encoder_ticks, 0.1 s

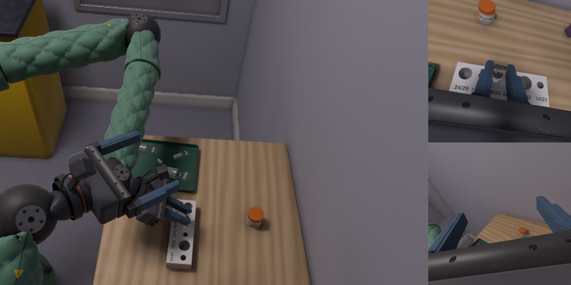R joints 79 57 -41 133 60 -57 -134, 659 -158 409, 79 60 -12, 60 -80 -4, 110. L joints 96 27 -95 123 -141 89 94, 729 -55 74, 81 -6 -59, -8 -100 -1, 21. Torso joints 490. Camera 698 -588 955, 9 66 -75, 99 -2 11
2943,2694,1587,3563,2732,1399,524,110,3140,2359,969,3453,440,3056,3116,21,490

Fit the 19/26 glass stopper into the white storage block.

2943,2694,1587,3563,2732,1399,524,110,3136,2358,967,3453,433,3056,3118,0,490
